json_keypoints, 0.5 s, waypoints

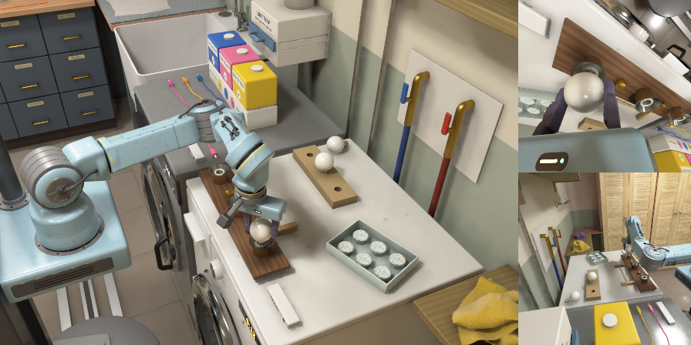R 445 -258 104, 0 0 -100, -70 72 0, 52. Base. Camera 134 -1005 883, 32 72 -61, 91 -41 0
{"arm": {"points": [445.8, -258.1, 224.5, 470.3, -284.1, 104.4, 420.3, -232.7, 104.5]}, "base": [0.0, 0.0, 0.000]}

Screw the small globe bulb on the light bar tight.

{"arm": {"points": [445.7, -258.7, 224.0, 474.8, -289.7, 103.7, 414.1, -227.8, 104.3]}, "base": [0.0, 0.2, 0.000]}
